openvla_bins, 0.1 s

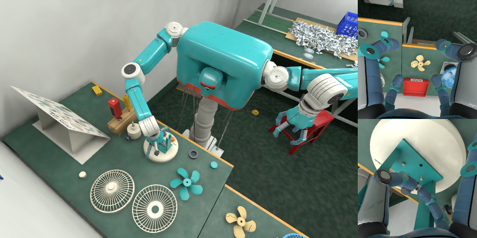R -107 120 949, 7 43 90, -83 -48 29, 6, tips 0 -10 111, 90 0 114, 0 10 111, -90 0 113. L 398 50 685, -8 62 78, 95 -19 24, 72, tips 0 42 123, 43 0 123, 0 -43 123, -43 0 123. Base. Camera 901, 8 -62 -78

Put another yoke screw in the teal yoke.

128 132 133 128 128 128 5 128 128 128 128 128 128 128 128 128 128 128 128 128 128 128 128 128 128 144 128 128 128 128 128 128 128 128 128 128 128 128 128 128 128
